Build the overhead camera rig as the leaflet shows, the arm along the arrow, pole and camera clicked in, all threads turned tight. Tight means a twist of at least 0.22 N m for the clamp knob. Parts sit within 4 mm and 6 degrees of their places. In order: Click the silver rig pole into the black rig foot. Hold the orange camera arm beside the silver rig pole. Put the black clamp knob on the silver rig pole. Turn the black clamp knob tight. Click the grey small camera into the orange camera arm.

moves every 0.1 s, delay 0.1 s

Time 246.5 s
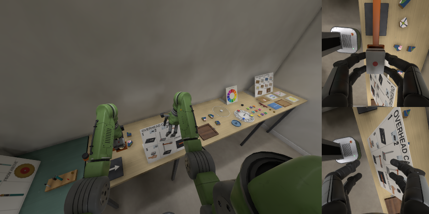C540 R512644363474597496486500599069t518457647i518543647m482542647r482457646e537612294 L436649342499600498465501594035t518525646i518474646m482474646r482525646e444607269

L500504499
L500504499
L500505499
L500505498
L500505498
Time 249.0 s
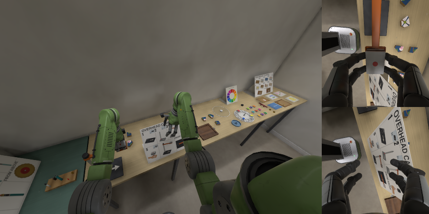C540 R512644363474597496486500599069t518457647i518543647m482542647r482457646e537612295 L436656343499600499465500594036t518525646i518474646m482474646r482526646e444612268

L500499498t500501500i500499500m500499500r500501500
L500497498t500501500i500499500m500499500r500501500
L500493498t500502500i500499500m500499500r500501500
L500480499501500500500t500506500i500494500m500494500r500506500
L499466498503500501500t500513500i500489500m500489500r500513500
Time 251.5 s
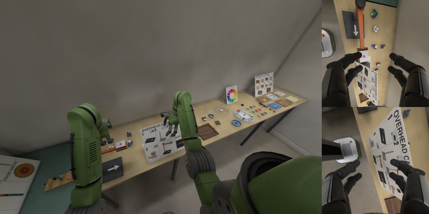C540 R512643363474597496486500599069t518457647i518543647m482542647r482457646e537611294 L426622338486591539468459585063t518540646i518461646m482460646r482540646e444613255

hold
L500499499
hold
hold
hold
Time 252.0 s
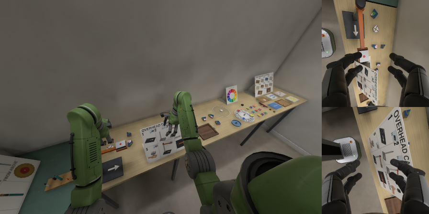C540 R512643363474597496486500599069t518457647i518543647m482542647r482457646e537612294 L426622338486591539468459585063t518540646i518461646m482460646r482540646e444613255

done
